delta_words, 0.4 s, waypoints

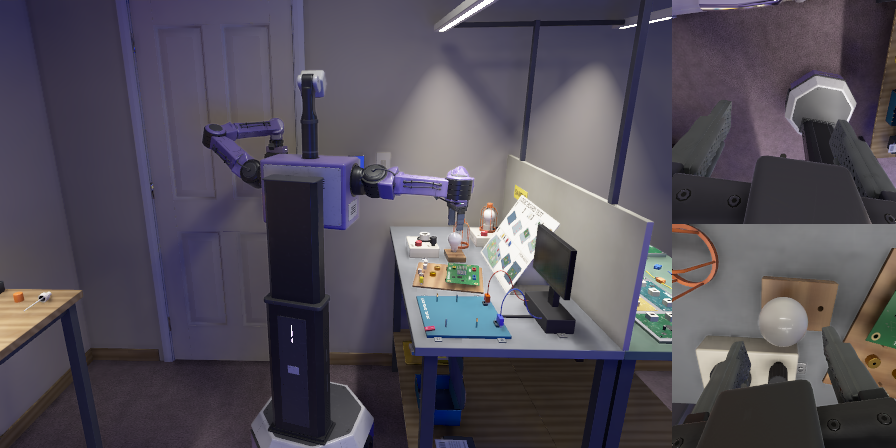R 507 587 1898, 1 100 0, 20 0 -98, 69. L -288 407 2232, 0 100 0, 94 0 -33, 94. Base. Camera 731, 0 29 96, 100 1 0

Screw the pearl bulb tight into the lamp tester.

R right 1 down 72 away 2 L right 0 B500500500
